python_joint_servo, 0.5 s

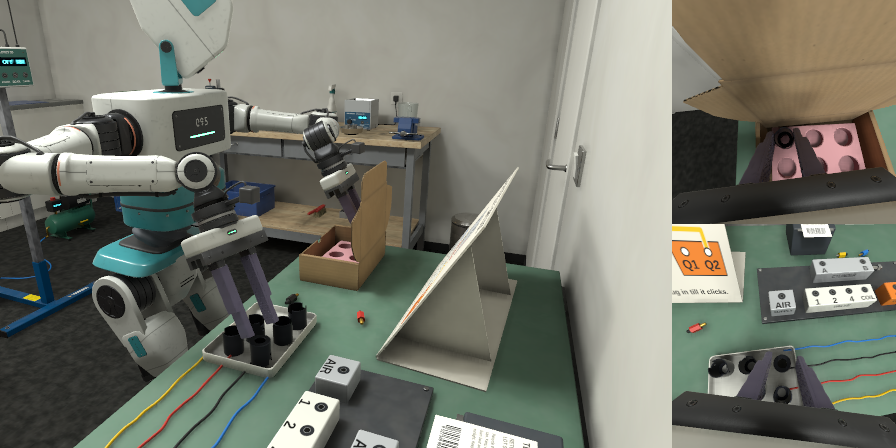R joints 91 71 -92 100 -110 70 49, 556 -428 78, 44 -12 -89, -27 -96 0, 43. L joints 85 17 -85 90 -122 86 75, 582 40 78, 47 2 -88, 5 -100 0, 34. Torso joints 339. Base. Camera 913 -985 479, -35 87 -33, 93 37 0
right.servo_j([1.587, 1.234, -1.607, 1.751, -1.921, 1.223, 0.852])
right.gripper.move(0.043)
left.servo_j([1.489, 0.300, -1.489, 1.571, -2.123, 1.501, 1.317])
left.gripper.move(0.034)
torso.move(0.339)
base.move(0.000, 0.000, 0.000)

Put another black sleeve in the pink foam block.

right.servo_j([1.515, 1.234, -1.629, 1.752, -1.976, 1.138, 0.890])
right.gripper.move(0.024)
left.servo_j([1.458, 0.298, -1.509, 1.565, -2.154, 1.473, 1.329])
left.gripper.move(0.024)
